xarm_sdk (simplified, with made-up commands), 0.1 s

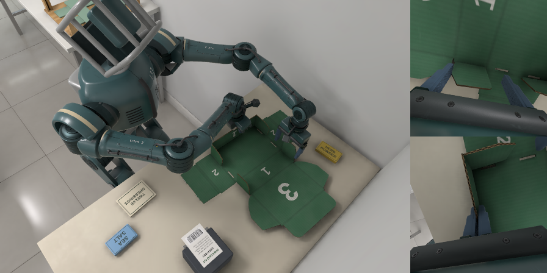R 416 207 46, 14 25 -96, 91 -41 2, 3. L 615 220 46, -1 -6 -100, -91 40 -2, 97. Base. Camera 612 -520 1046, -25 51 -82, 88 47 3
right.set_servo_cartesian([416.0, 206.8, 45.7, 178.6, -16.6, 66.2])
right.set_gripper_position(19)
left.set_servo_cartesian([615.0, 219.8, 46.5, -179.1, -3.6, -113.9])
left.set_gripper_position(747)
base.move(0.0, 0.0, 0.0)

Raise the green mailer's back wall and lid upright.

right.set_servo_cartesian([417.4, 206.6, 29.8, 178.8, -16.4, 66.0])
right.set_gripper_position(4)
left.set_servo_cartesian([608.6, 225.1, 54.5, -179.7, -3.8, -113.8])
left.set_gripper_position(740)
base.move(-0.1, 0.1, 0.0)
